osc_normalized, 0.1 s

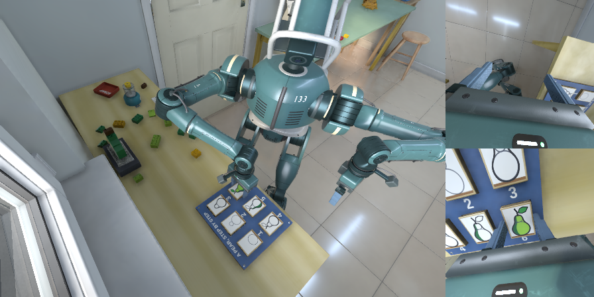R 370 -35 28, 0 0 -100, -44 -90 0, 54. L 290 300 139, 4 8 -100, 89 -45 0, 110. Base. Camera 797 42 798, -59 -22 -78, -40 91 5

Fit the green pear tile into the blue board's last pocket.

[0.001, 0.001, -0.009, 0.000, 0.000, 0.000, 0.16, 0.000, 0.000, 0.000, 0.000, 0.000, 0.000, -0.99, 0.000, 0.000, 0.000]
